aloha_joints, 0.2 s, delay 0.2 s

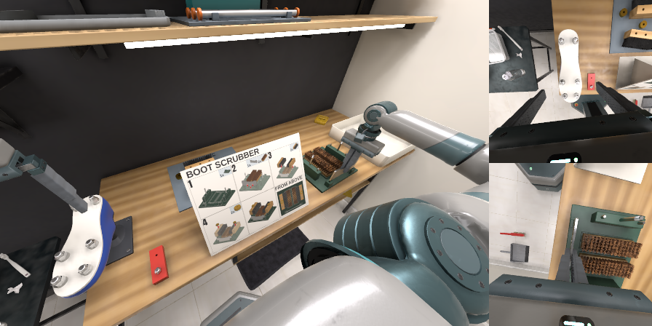R joints 110 112 -108 107 85 -93 -91, 285 -695 77, 0 4 -100, 100 -6 0, 5. L joints 109 45 -85 122 -68 99 -101, 469 200 290, 0 0 -100, 0 -100 0, 128. Torso joints 662. Base. Camera 121 -49 592, 60 -41 -69, -57 -83 0
[1.907, 0.792, -1.477, 2.135, -1.190, 1.719, -1.758, 1.00, 1.923, 1.959, -1.879, 1.869, 1.492, -1.625, -1.584, 0.04, 0.662, 0.000, 0.000, 0.000]

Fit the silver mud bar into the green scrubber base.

[1.908, 0.791, -1.476, 2.134, -1.188, 1.721, -1.758, 1.00, 1.935, 1.959, -1.896, 1.851, 1.503, -1.622, -1.575, 0.00, 0.661, 0.000, 0.000, 0.000]
